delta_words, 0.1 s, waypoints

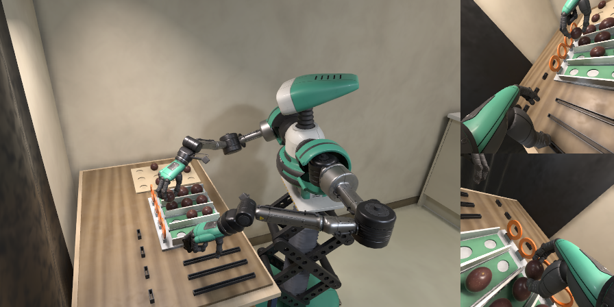R -211 713 1017, -12 98 -13, -65 -18 -73, 37, tips 15 20 124, 24 72 125, 7 72 125, -10 42 56, -22 42 50. L -53 703 717, -10 100 2, 97 10 -22, 71, tips 14 -4 125, 24 -90 126, 7 -89 125, -10 -40 66, -21 -39 59. Base. Camera 1681, 2 45 89, 100 -4 0

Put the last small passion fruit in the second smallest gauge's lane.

R right 30 down 31 near 45 tipaway 0 close 15t501512498i499496499m500494498r500500500l500500500 L right 1 ccw 1 open 1t500500500i500500500m500500500r500500499l501500499 B500500499
